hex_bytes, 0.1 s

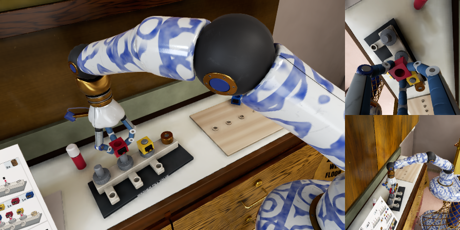R -202 426 430, 0 100 0, 41 0 91, 33, tips 0 -27 145, 15 9 144, -24 15 145. Base. Camera 562, -6 62 78, 100 9 0

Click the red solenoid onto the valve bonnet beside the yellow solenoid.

7FE80C81D81E7CD81EDF6800800800800800800800800800800800800
